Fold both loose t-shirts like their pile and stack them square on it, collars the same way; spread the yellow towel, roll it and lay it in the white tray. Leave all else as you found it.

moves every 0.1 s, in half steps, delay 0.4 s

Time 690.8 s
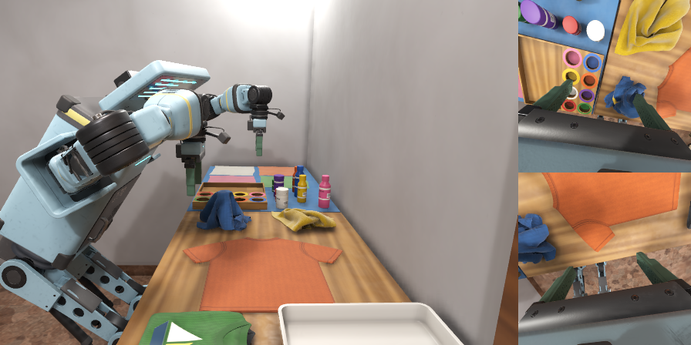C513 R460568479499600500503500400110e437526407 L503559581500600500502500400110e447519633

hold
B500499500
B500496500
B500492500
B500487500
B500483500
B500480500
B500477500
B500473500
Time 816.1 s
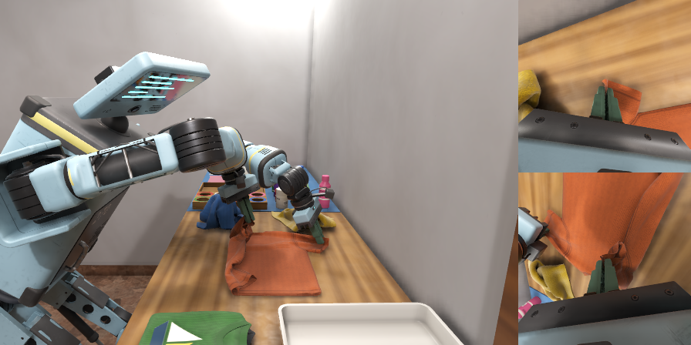C513 R498599500534594504419531450002e472529423 L552615501544590501457522412003e471549551

R518528501501472492500
R518526501502474490500
R516522500500474490500
R508514499
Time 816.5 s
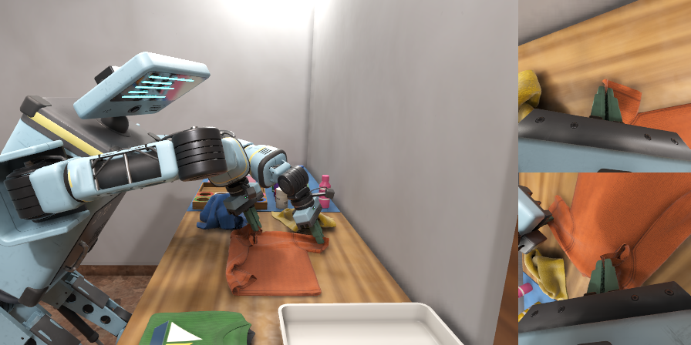C513 R503606500539591511433537435002e473533420 L552615501544590501457522412003e471549551

R502504500500494498500
hold
hold
R503502505
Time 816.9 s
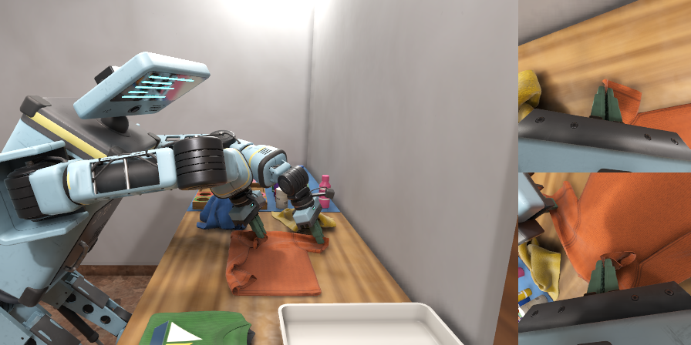C513 R506611500542589519449541424002e474537417 L552615501544590501457522412003e471549551

R509502509
R508504511
R506504511500500500510
R505502507500500500506
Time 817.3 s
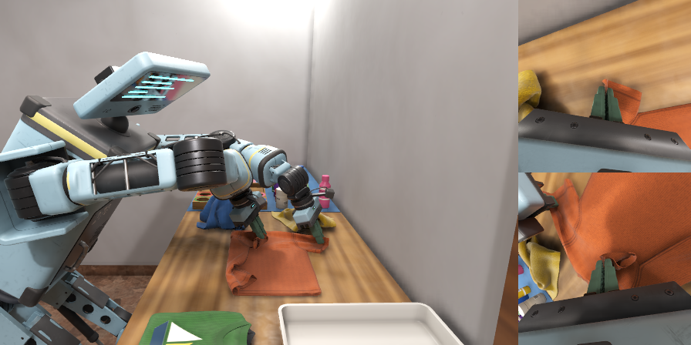C513 R506611500542588520451541423002e474538416 L552615501544590501457522412003e471549551

hold
R500500500
hold
hold
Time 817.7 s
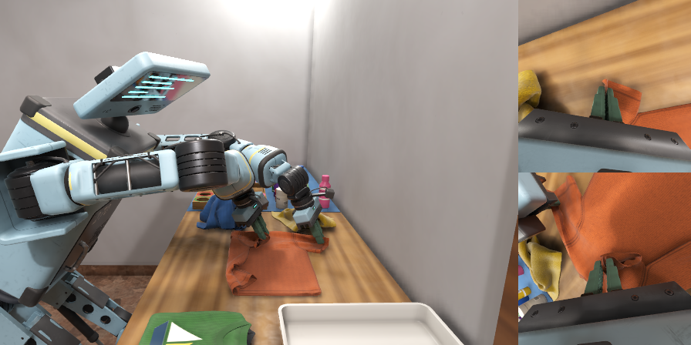C513 R508612503542588520450541423012e474539419 L552615501544590501457522412003e471549551

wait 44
R500500500500500500507
hold
hold
hold
R500500500500500500507
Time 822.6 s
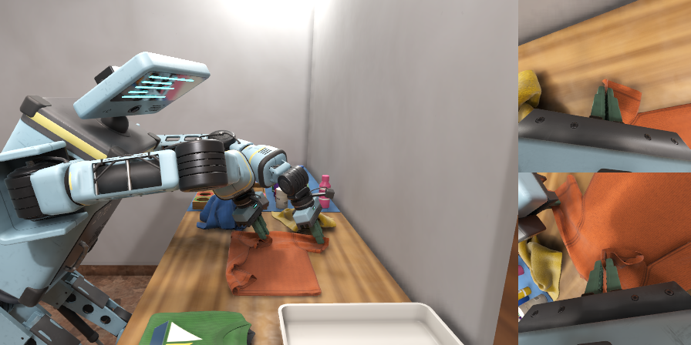C513 R508612503542588520450541423007e474539419 L552615501544590501457522412003e471549551

hold
R498498500
R494488499
R490476498
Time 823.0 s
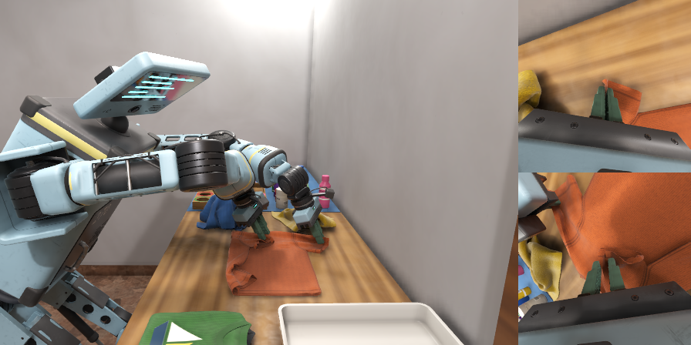C513 R508612503542588520450541423021e474539419 L552615501544590501457522412003e471549551

R486470498
R486468496
R486470496e494476497
R487472494500502502500e493474491
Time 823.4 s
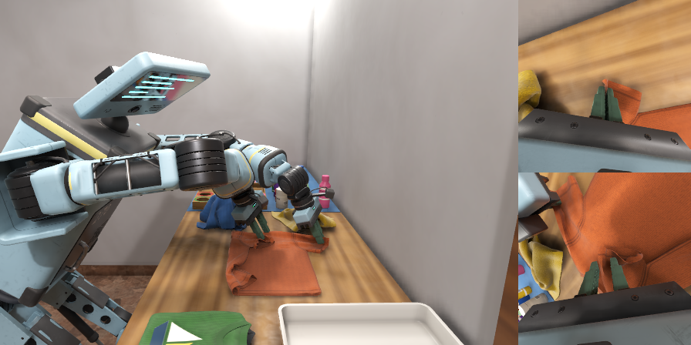C513 R507610503542588520450541423021e474538419 L552615501544590501457522412003e471549551

R486480474499504506500
R487486452498508510503
R489492440496510512500
R487492439496510514500
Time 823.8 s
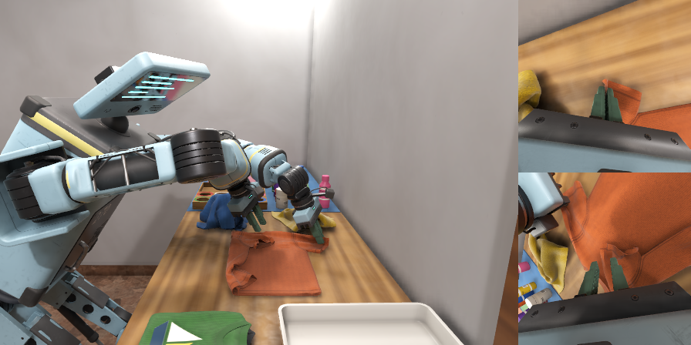C513 R505604502542588520450541424021e473534417 L552615501544590501457522412003e471549551

R487492441498510514500
R489492440496510514500
R487492439496510512500
R487492441496510512503e483488453
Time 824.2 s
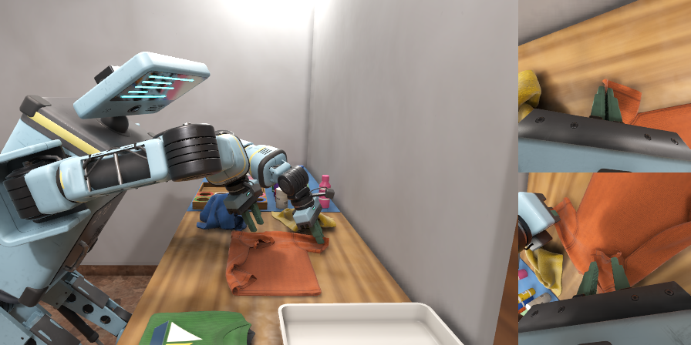C513 R502601491537592516443536426024e471531410 L552615501544590501457522412003e471549551

R487492441496510514500
R487492441496510514500
R489492440498510512500
R489492440498510514503
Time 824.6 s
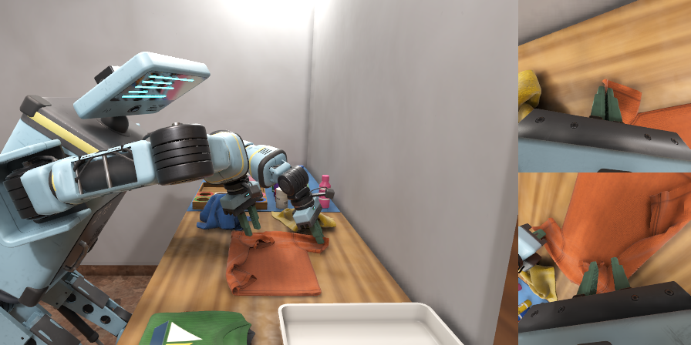C513 R499599478529595512434529430025e469530399 L552615501544590501457522412003e471549551

R487492439496510514500
R487492441496510514500e478496460
R487492439496510512500e474494458
R487492439496510512500
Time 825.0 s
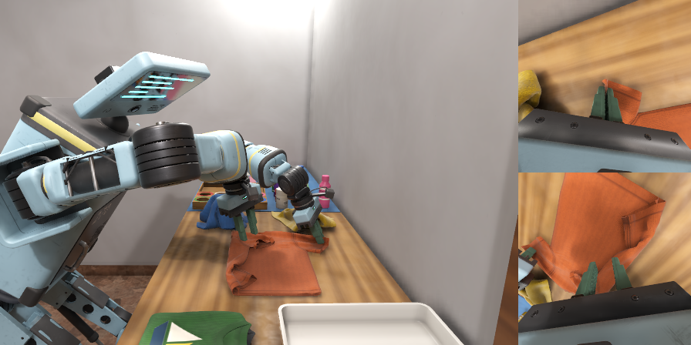C513 R497597465521598508427521435030e465529389 L552615501544590501457522412003e471549551

R487492441496510514500
R487492441496510514503
R489492440496510514500
R488492444496510512500
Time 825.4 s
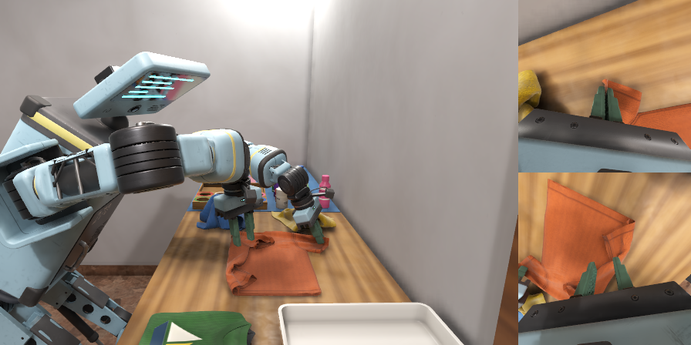C513 R494595452512599504421512440030e460528380 L552615501544590501457522412003e471549551

R493494465499506508500
hold
R500500500
hold
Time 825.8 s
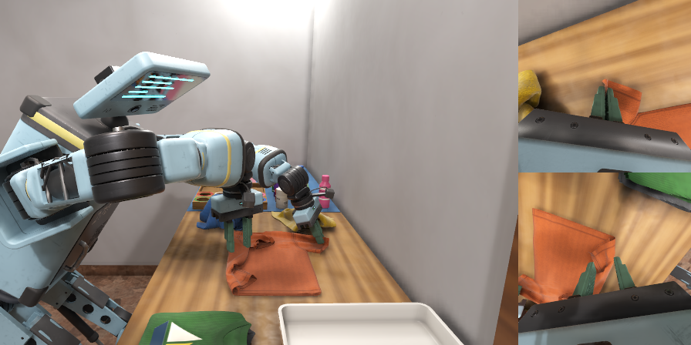C513 R491593439502600501416502446033e455530372 L552615501544590501457522412003e471549551

hold
hold
R507512517e512496516
R517524533500498500503
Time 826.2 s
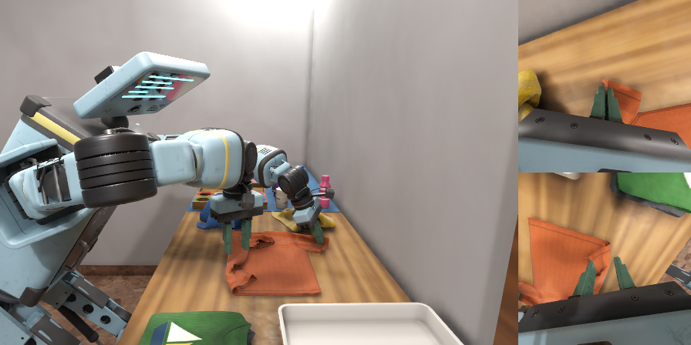C513 R491593436500600500415500448033e453530369 L552615501544590501457522412003e471549551

R521528536
R518528531500498500500
R514528528
R512528524500498498500
R509530518
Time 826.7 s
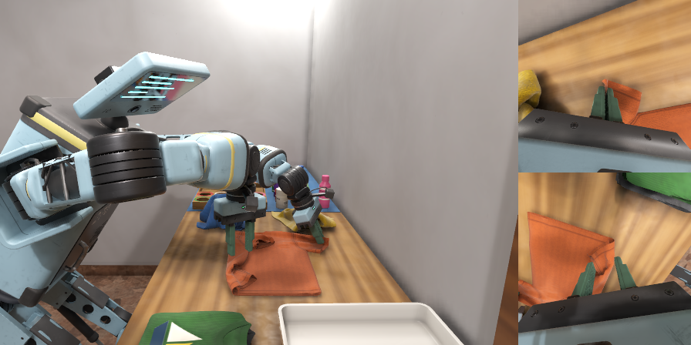C513 R493596441500600500415500447036e455530372 L552615501544590501457522412003e471549551

R506530513500498500500
R505530507
R503530505
R501532504
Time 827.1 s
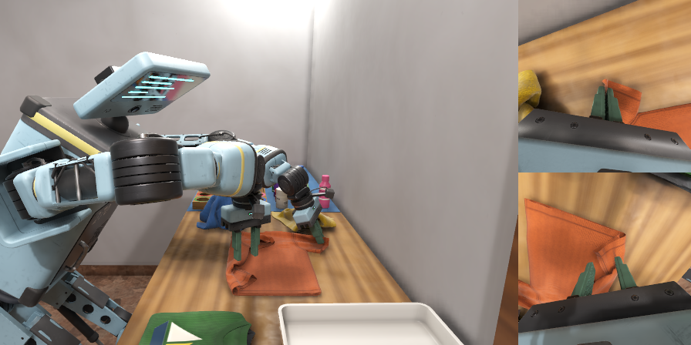C513 R496602446500600500416500446036e460533378 L552615501544590501457522412003e471549551

R504530503e505510505
R502532502e507508509
R502530500
R500518500
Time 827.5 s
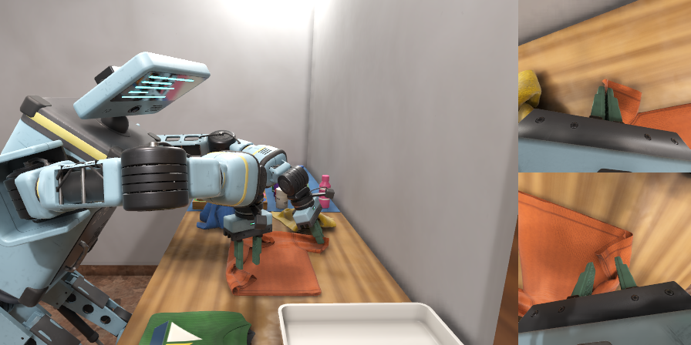C513 R497609448500600500416500445036e463536380 L552615501544590501457522412003e471549551

hold
hold
R500500500500500500495
hold
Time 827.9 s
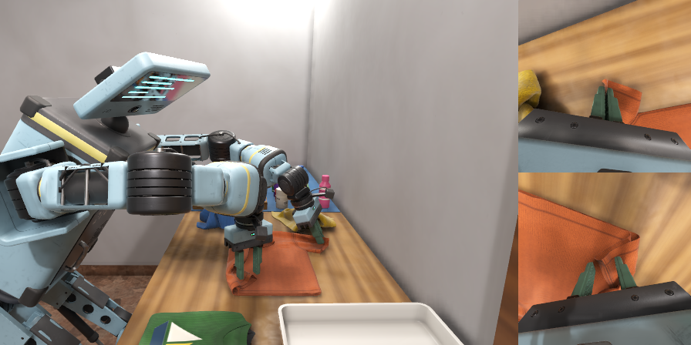C513 R497615448500600500416500445036e464538381 L552615501544590501457522412003e471549551

hold
hold
R500500500500500500494
hold
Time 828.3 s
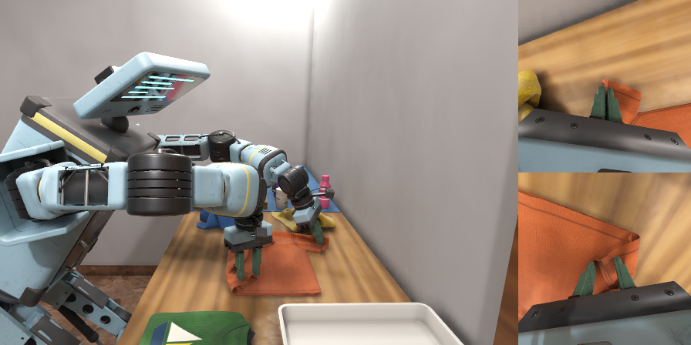C513 R497616448500600500416500445031e464539381 L552615501544590501457522412003e471549551

R500500500500500500492
hold
hold
hold
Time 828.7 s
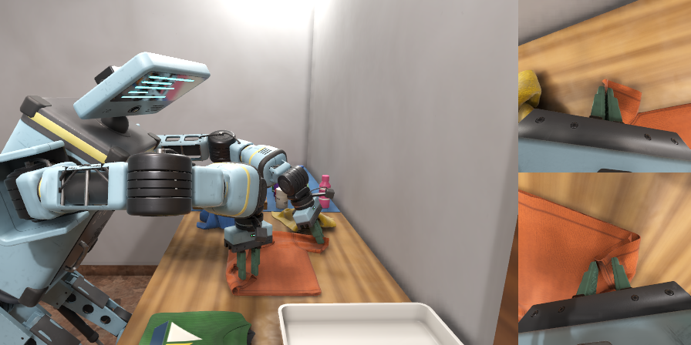C513 R497616448500600500416500445025e464539381 L552615501544590501457522412003e471549551

R500500500500500500494
hold
hold
hold
R500500500500500500496
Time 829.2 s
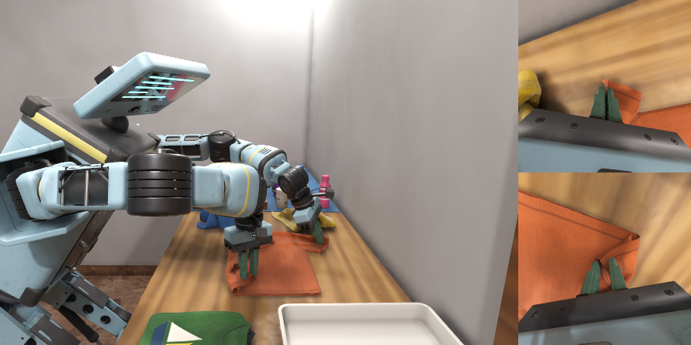C513 R497616448500600500416500445012e464539381 L552615501544590501457522412003e471549551

hold
hold
hold
R500500500500500500495
hold
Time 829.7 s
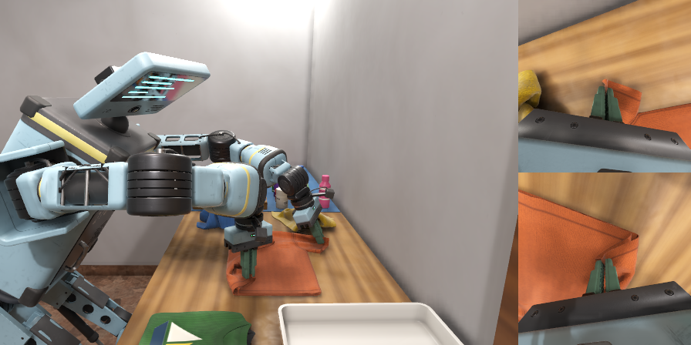C513 R497616448500600500416500445005e464539381 L552615501544590501457522412003e471549551

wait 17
R497490493499506506500
R494482487498514512500
R496480485498518516500
R496484485498518516500
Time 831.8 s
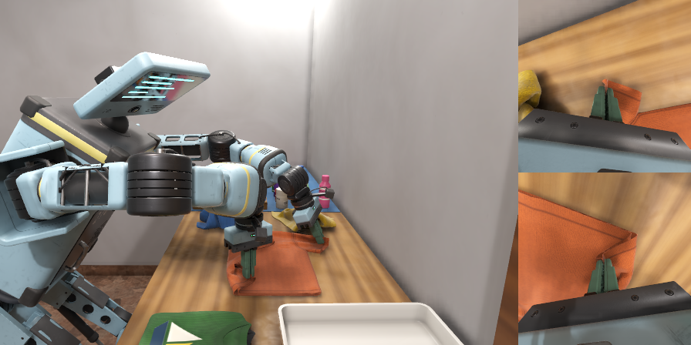C513 R497616448500600500416500445002e464539381 L552615501544590501457522412003e471549551

R496488487498520516500
R496492485498520516500
R498496486498518516500
R500498484496516514500
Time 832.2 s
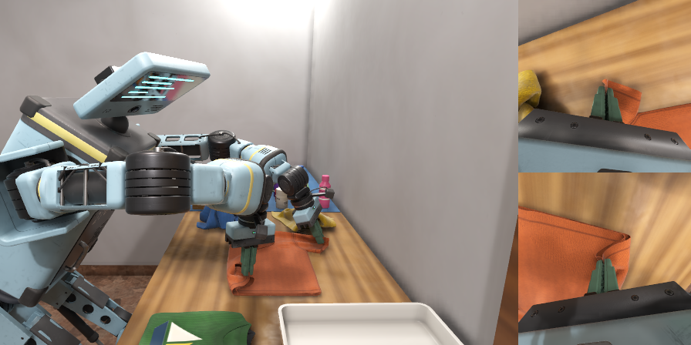C513 R496612446491600499412492454002e464538381 L552615501544590501457522412003e471549551

R500500486494514513500
R500502486494516513500
R500502484494516513500
R500502484496516514500
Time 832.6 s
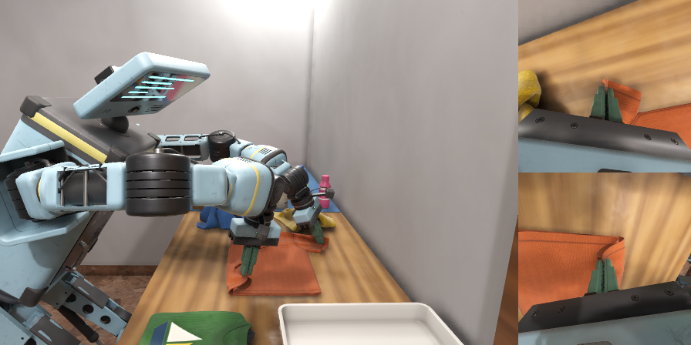C513 R495611443480598500408481467002e464539381 L552615501544590501457522412003e471549551

R500504484496516516500
R500504484494516513500
R500504486494516513500
R500506486494514513500
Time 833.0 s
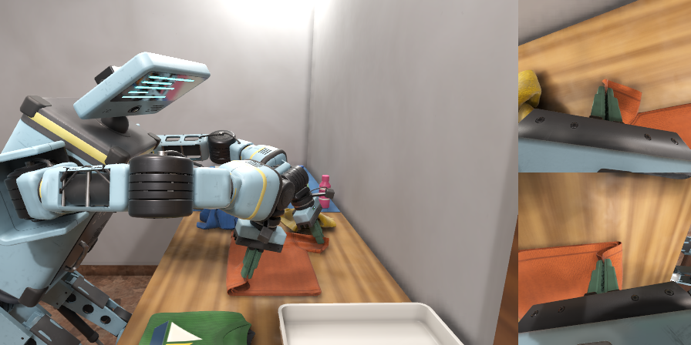C513 R496611439470595498407470479002e464540382 L552615501544590501457522412003e471549551

R500506490497508510500
hold
hold
hold
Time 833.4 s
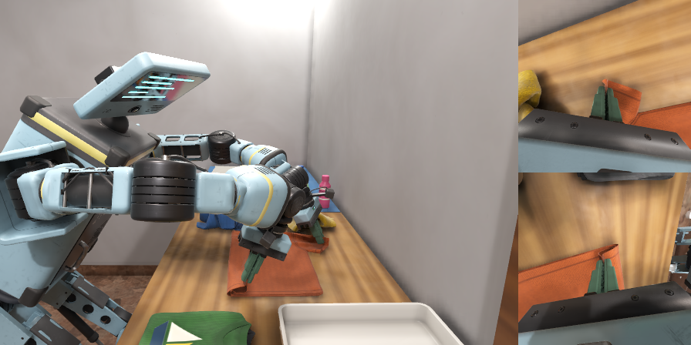C513 R496612436460592499409460491002e465541383 L552615501544590501457522412003e471549551

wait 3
R501504504
R501508506500502500510
R499508504500502500507
R500502500500500500503
hold
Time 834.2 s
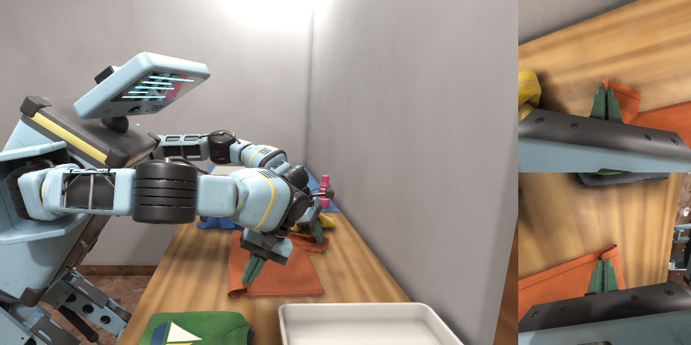C513 R496612435458591499410458494002e465543383 L552615501544590501457522412003e471549551

R500500500
hold
R500500500500500500507
hold
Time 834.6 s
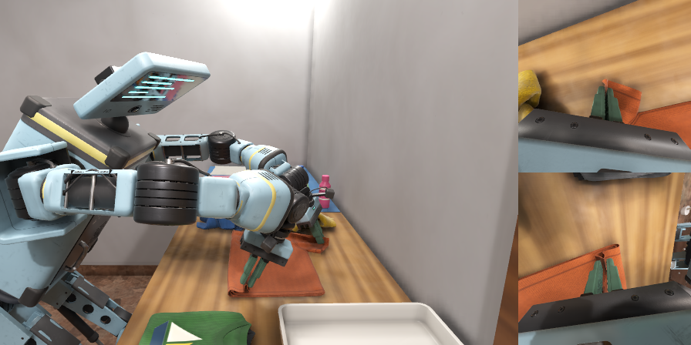C513 R496614436458591499410458494014e466543384 L552615501544590501457522412003e471549551

R500498500
R506490501e503492507
R514482500e503484509
R518478501
